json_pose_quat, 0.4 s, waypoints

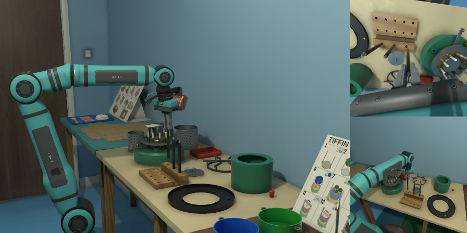R 411 -202 214, 10 0 -99, 0 100 0, 11. Camera -799 -1504 614, 68 71 -20, 72 -70 -2
{"arm": {"position": [0.411, -0.202, 0.214], "rotation": [0.051, -0.002, 0.999, 0.001], "gripper": 0.011}}

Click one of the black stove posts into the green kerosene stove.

{"arm": {"position": [0.541, -0.109, 0.277], "rotation": [0.050, -0.002, 0.999, 0.000], "gripper": 0.000}}
